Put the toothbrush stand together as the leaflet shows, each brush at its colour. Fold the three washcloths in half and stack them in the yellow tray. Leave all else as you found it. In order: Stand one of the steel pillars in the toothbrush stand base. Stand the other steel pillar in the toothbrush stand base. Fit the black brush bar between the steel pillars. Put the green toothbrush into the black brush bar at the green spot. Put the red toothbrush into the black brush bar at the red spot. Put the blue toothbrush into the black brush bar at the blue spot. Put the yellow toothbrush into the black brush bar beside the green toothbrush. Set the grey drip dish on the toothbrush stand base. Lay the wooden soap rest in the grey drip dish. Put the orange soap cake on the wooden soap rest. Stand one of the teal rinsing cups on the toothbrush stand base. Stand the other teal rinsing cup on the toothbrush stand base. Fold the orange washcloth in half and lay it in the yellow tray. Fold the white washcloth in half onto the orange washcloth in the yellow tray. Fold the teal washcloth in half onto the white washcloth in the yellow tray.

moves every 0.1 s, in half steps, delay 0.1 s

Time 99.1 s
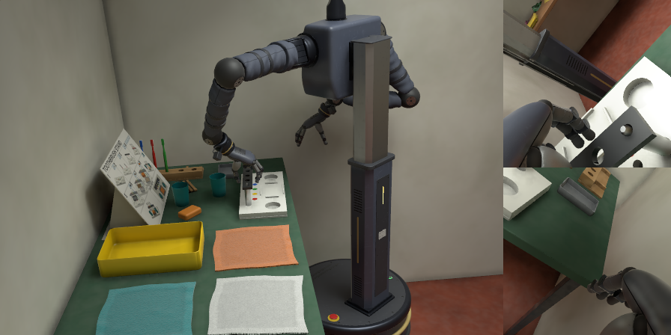C523 R551708810500600500400500507096t515488623i521606624m504606625r487607622l472604602e655664811 L482703711504598521400503501056t515489624i524418625m506418626r490459560l479461555e476592664

Lr500501505
Lr500500502l500500503
Lr500500502
hold
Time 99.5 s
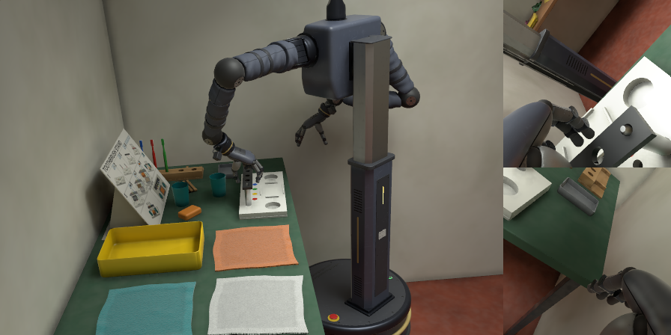C523 R551708810500600500400500507096t515488623i521606624m504606625r487607622l472604602e655664811 L482703711504598521400504501057t515490624i524417625m506417626r490460566l478461560e476592664

hold
L500478500
L500456500
L501448498
L498450503499498502500
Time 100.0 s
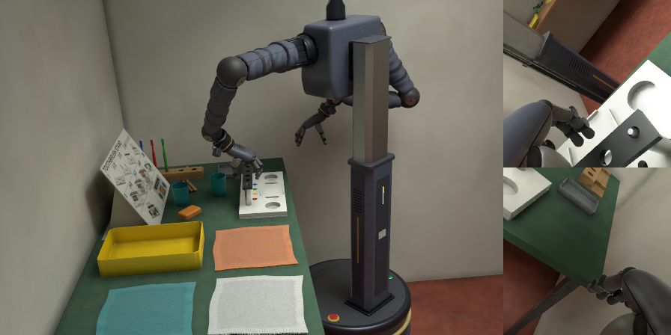C523 R551708810500600500400500507096t515488623i521606624m504606625r487607622l472604602e655664811 L482698711504598521400503501057t515490624i524417625m506417626r490460566l478461560e480591662

L478458521500486503500
L456466538502476501500
L446470545502472501500
L445470547502470501500
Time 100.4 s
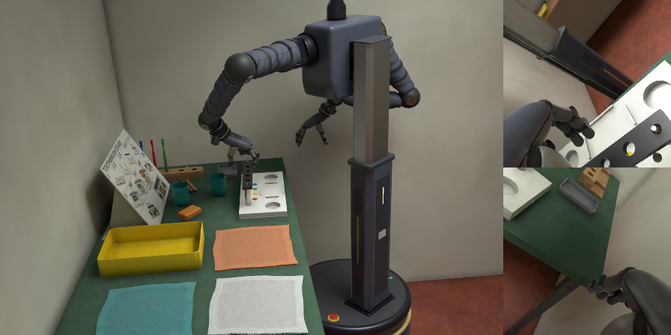C523 R551708810500600500400500507096t515488623i521606624m504606625r487607622l472604602e655664811 L476688716500598521401502489057t515490624i524417625m506417626r490460566l478461560e484589659

L446470548502468501500
L448470546503470502500
L448470546502470504500
L446468548502470504500
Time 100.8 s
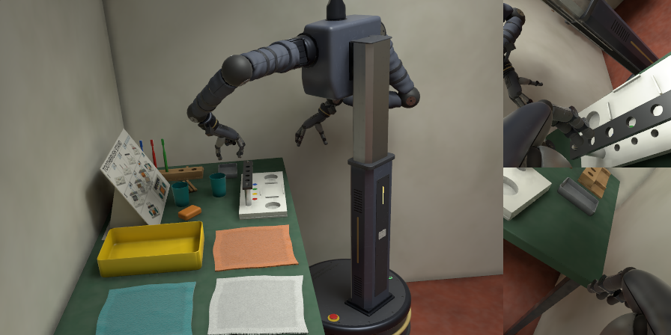C523 R551708810500600500400500507096t515488623i521606624m504606625r487607622l472604602e655664811 L464681726494597522406501467057t515490624i524417625m506417626r490460566l478461560e482590660

L446470548502470501500
L448472546502470501500
L446480548500470503500
L445490549500468503500
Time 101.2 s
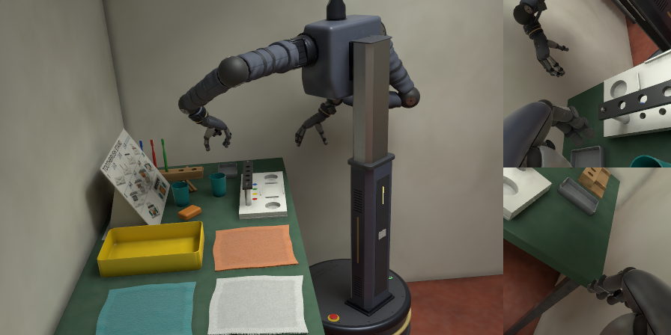C523 R551708810500600500400500507096t515488623i521606624m504606625r487607622l472604602e655664811 L453675735488597520414500448057t515490624i524417625m506417626r490460566l478461560e479591662

L444496551502468501500
L443496553502468501500
L443494553502468501500
L444494551502470501500
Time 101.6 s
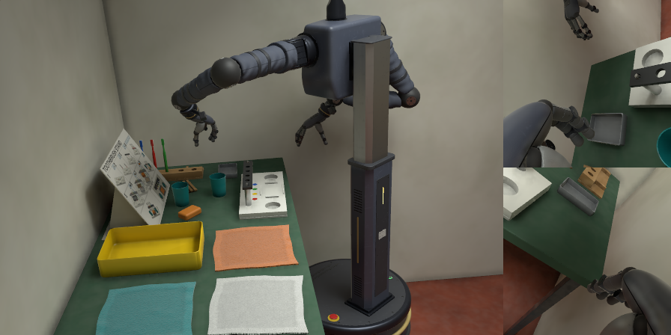C523 R551708810500600500400500507096t515488623i521606624m504606625r487607622l472604602e655664811 L440674746483597517429500429057t515490624i524417625m506417626r490460566l478461560e473593667

L445494549500470503500
L445496549500468503500
L444496551502468501500
L444494551502468501500
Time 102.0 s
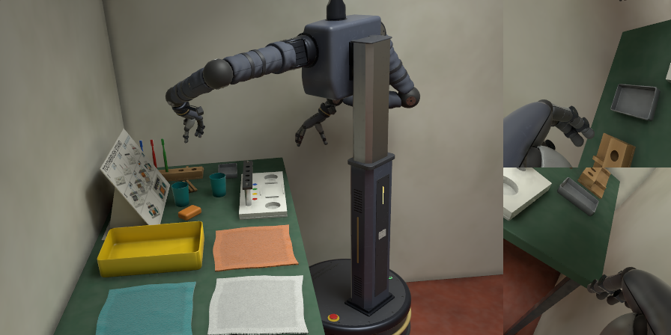C523 R551708810500600500400500507096t515488623i521606624m504606625r487607622l472604602e655664811 L426672758478597513450500413057t515490624i524417625m506417626r490460566l478461560e464595676

L444494551499468502500
L443494553499470502500
L443494553502470501500
L445496549502468501500
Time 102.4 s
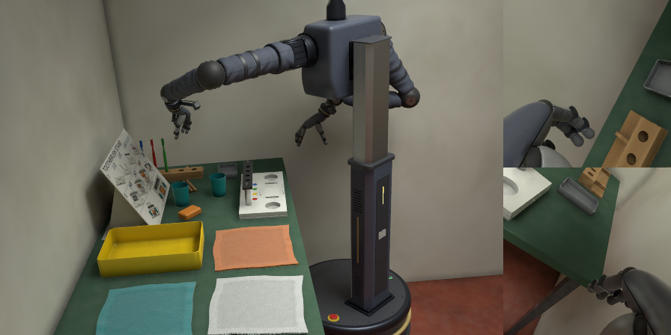C523 R551708810500600500400500507096t515488623i521606624m504606625r487607622l472604602e655664811 L414671769476597507472500404057t515490624i524417625m506417626r490460566l478461560e458598684

L451504541500474503500
L458512531500480503500e479504537
L460516525499482502500e481500538
L458514524500480500500
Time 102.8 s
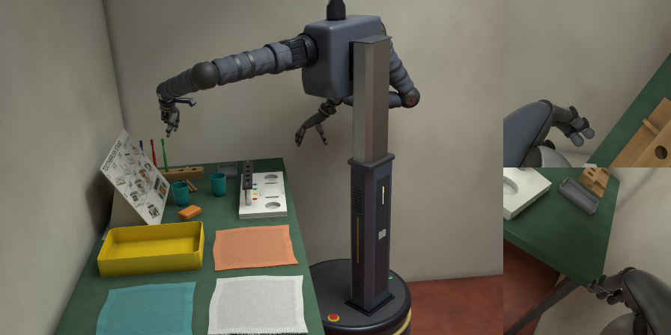C523 R551708810500600500400500507096t515488623i521606624m504606625r487607622l472604602e655664811 L404673777475597503488500401057t515490624i524417625m506417626r490460566l478461560e454599691

L460516525500480500500
L463516525499484502500
L477510515500490503500
hold
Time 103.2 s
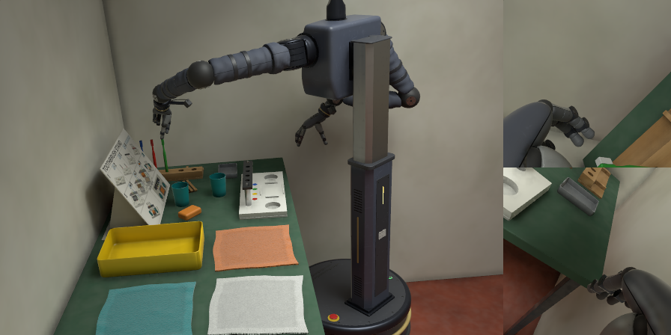C523 R551708810500600500400500507096t515488623i521606624m504606625r487607622l472604602e655664811 L395676782474597499502500400057t515490624i524417625m506417626r490460566l478461560e450600700

hold
L503498500
L502500501t500496500i500504500m501505500
L499510502t500488500i500512500m501512500
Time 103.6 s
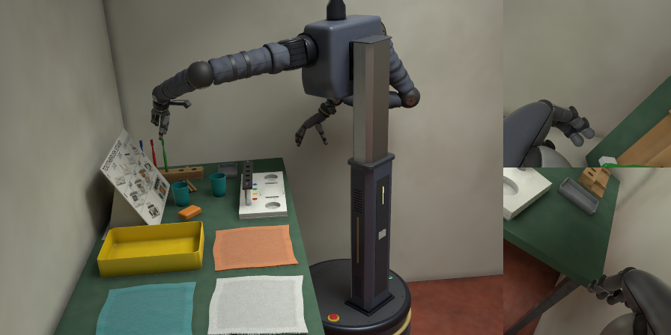C523 R551708810500600500400500507096t515488623i521606624m504606625r487607622l472604602e655664811 L395676782474596499504500400057t515490624i524417625m506417626r490460566l478461560e450600700

L499520502i500512500m500512500
L500524500t501498500i500501500m500502500
L503524500t501493499i499503500m500503499r500500498l501499498
L502524501t501500500i500501500m500501500r499500500l501500500
